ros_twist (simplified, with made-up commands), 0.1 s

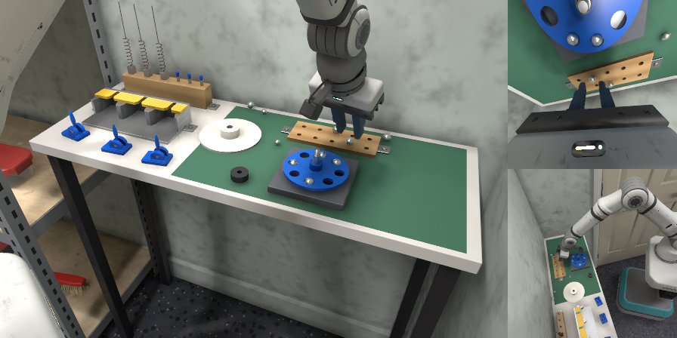R 713 155 809, 40 9 -91, -23 97 0, 24. Camera 189 -224 1192, 49 63 -60, 78 -63 -2

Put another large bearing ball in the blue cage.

twist: {linear: {x: 0.015, y: 0.005, z: -0.034}, angular: {x: 0.00, y: 0.00, z: 0.00}}
gripper: {position: 0.024}
